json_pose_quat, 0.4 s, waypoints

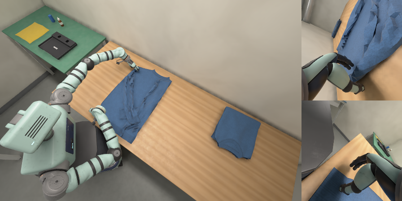R 200 200 33, -1 1 -100, -68 73 2, 54, tips 12 6 104, 17 73 105, 3 72 105. L 583 577 33, 22 14 -97, -67 74 -5, 53, tips 13 -6 104, 17 -72 105, 3 -73 106. Base. Camera 532 -246 1048, 11 42 -90, 97 -23 1
{"right": {"position": [0.200, 0.200, 0.033], "rotation": [0.004, 0.366, -0.931, -0.009], "gripper": 0.054, "thumb": [0.012, 0.006, 0.104], "index": [0.017, 0.073, 0.105], "middle": [0.003, 0.072, 0.105]}, "left": {"position": [0.583, 0.577, 0.033], "rotation": [0.128, -0.360, 0.924, 0.024], "gripper": 0.053, "thumb": [0.013, -0.006, 0.104], "index": [0.017, -0.072, 0.105], "middle": [0.003, -0.073, 0.106]}, "base": [0.000, 0.000, 0.000]}

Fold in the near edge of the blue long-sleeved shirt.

{"right": {"position": [0.202, 0.199, 0.015], "rotation": [0.003, 0.365, -0.931, -0.010]}, "left": {"position": [0.585, 0.573, 0.016], "rotation": [0.129, -0.360, 0.924, 0.025], "gripper": 0.054, "middle": [0.003, -0.072, 0.106]}}
